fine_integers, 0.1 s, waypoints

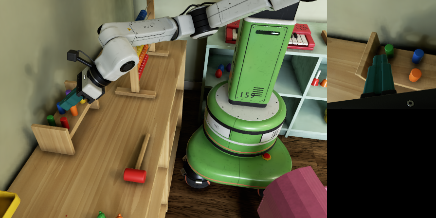R 500 -613 159, 30 -73 -62, -93 -38 0, 0. Camera 1047 -229 685, -73 -13 -67, -17 99 0
50030,-61279,15933,20387,-13711,9916,0

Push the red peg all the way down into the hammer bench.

50431,-61956,15445,20509,-13576,9909,0
